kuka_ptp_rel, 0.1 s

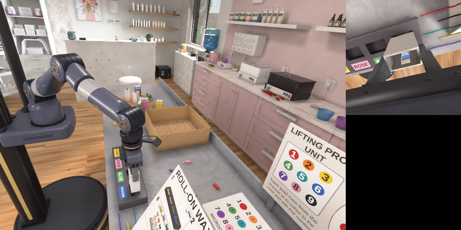R joints 56 67 35 0 78 -55, 422 -535 136, 0 1 -100, -2 -100 -1, 57. Torso joints 581. Base. Camera 348 -1033 645, 35 81 -47, 93 -36 7

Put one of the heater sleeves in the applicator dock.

PTP_REL {A1 0.01, A2 0.16, A3 0.05, A4 0.00, A5 -0.21, A6 -0.01}
GRIP(46.0)
